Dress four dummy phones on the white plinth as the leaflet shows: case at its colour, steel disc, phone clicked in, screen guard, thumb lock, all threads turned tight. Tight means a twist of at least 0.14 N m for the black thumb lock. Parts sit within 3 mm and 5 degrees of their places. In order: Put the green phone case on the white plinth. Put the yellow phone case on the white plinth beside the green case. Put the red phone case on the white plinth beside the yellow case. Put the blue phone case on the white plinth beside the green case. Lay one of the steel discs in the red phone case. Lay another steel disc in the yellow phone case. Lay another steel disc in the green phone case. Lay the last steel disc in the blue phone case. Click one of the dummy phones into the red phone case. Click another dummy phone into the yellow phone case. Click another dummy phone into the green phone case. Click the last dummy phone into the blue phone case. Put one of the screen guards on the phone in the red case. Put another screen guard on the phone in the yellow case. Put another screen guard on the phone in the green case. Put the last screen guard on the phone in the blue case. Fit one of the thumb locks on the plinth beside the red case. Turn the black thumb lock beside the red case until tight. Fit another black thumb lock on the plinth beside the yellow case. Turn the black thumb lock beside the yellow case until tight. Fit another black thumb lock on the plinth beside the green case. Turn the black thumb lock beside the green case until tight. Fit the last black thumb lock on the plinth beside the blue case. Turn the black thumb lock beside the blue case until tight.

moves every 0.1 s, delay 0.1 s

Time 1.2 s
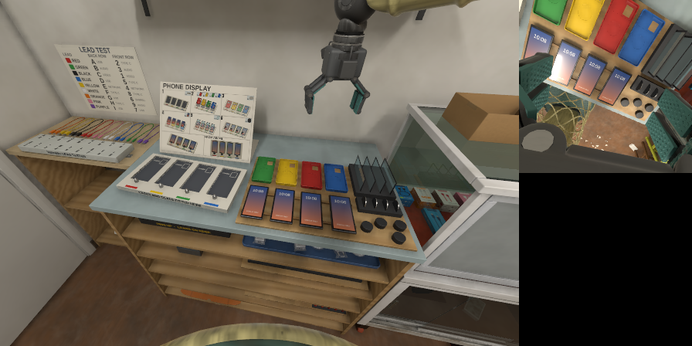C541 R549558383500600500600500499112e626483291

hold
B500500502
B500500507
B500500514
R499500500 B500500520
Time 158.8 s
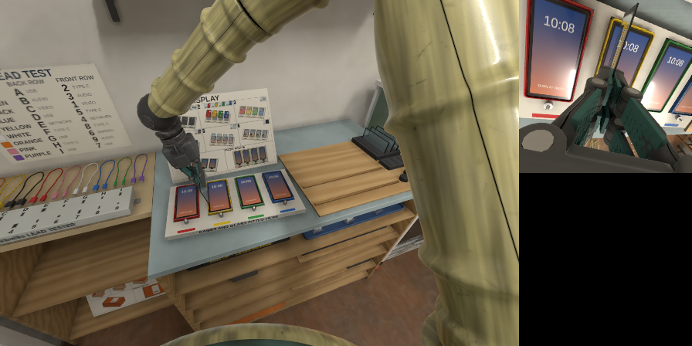C541 R450608366523597506594476524000e526483318

R479505491
R490503496500500500500
hold
hold
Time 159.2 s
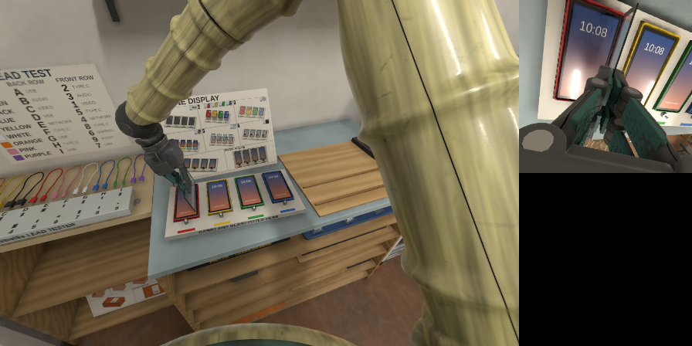C541 R444609363524597506594476523000e520484317

hold
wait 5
R501500500
hold
hold
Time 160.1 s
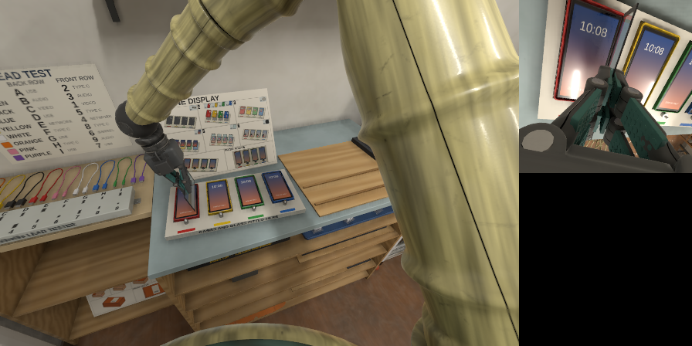C541 R445609363524597506594476523000e521484317

hold
R501505500
R502510499
R502511500
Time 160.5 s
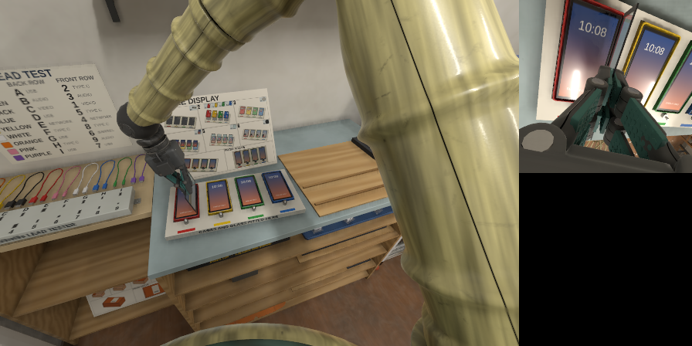C541 R445611363524597506594476524000e520485317

R501508500
R501504500
R501501500500500500540
R501501500500500500540
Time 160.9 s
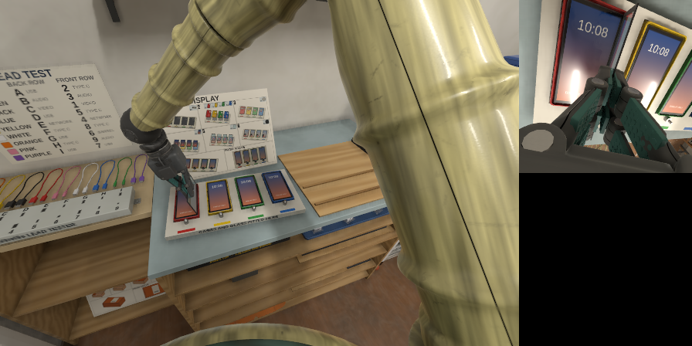C541 R445613363524597506594476523004e519485318

R500501500500500500540
R499500500500500500540
R500499499500500500525
hold
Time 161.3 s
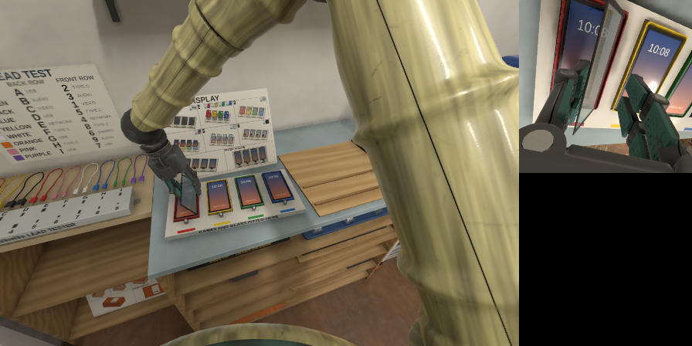C541 R445614363524597506594475524058e519485318

R500500500
hold
R499501500
R495505499e498505504
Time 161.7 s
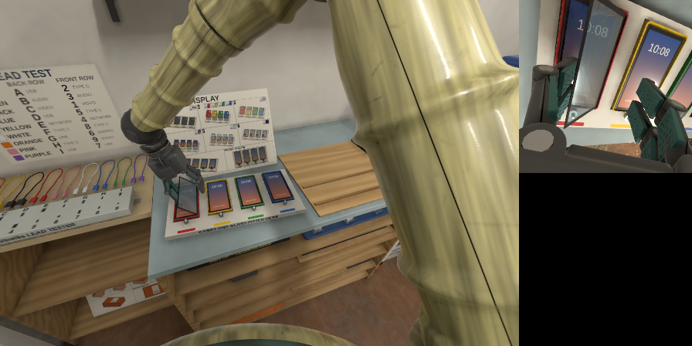C541 R445614363524597506594476524070e519485318

R491510498
R490514498
R492514498
R494512498e495508506
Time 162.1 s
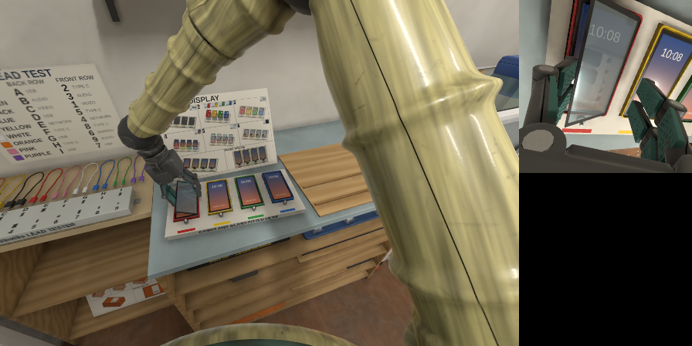C541 R442619362524597506594475523070e515489320

R495508498e501509510
R492504498e502509510
R489501497e500508507
hold
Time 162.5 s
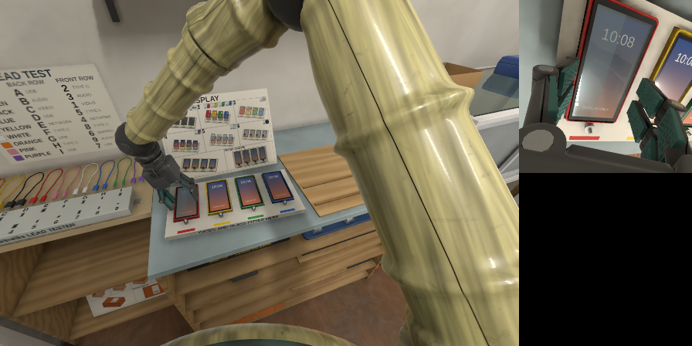C541 R438621362524597506594476524070e515493323

R497500499
hold
hold
R502488501
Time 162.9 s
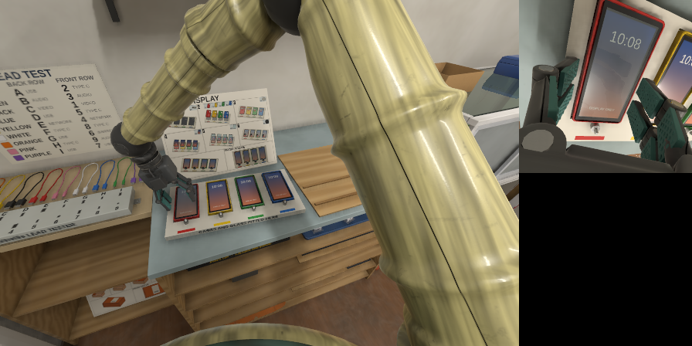C541 R437621361524597506594476524069e515493324

R506476502500500501500
R517465507e528483495
R529463512500500501500e538482497
R541472517499500501500e544485500
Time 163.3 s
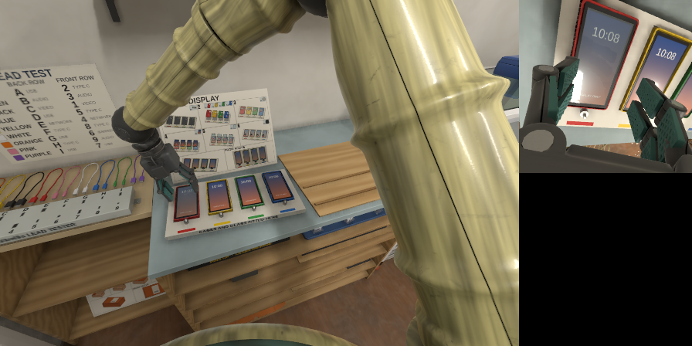C541 R444608365522597506594477524070e525487322

R549486520499499502500e546490503
R552495522e547494504
R553498523499500501500e545497505
R553500522499500501500e545499504
